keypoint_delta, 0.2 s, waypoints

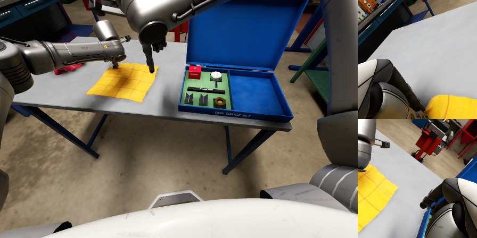R -85 249 435, 0 100 0, 11 0 99, 74, tips 9 -10 133, 17 112 134, 6 47 80, -11 43 72. L -355 435 684, -3 100 4, 69 5 -73, 0, tips 17 -42 135, 18 -57 136, 7 -48 69, -11 -46 61. Base. Head -8 54. Camera 1272, 0 81 59, 100 0 0

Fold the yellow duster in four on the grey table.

R500500500500500496501500505t500500500m500500500r501500501 L500504501508501490489500511t497518500i499480500m499500509r500502509 B500500500 E499499
